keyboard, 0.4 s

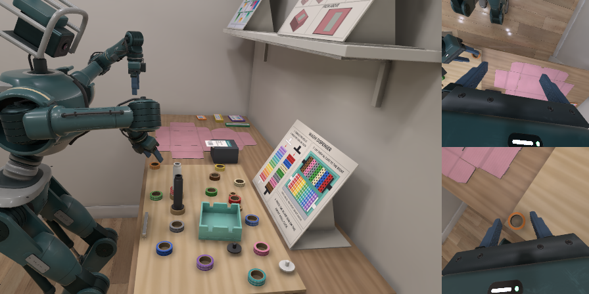R -238 522 1211, 33 82 47, 81 1 -58, 60. L -352 287 1397, 0 100 0, -16 0 99, 110. Base. Camera 581, 2 36 93, 100 -7 0

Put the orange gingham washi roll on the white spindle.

R> f8 w3
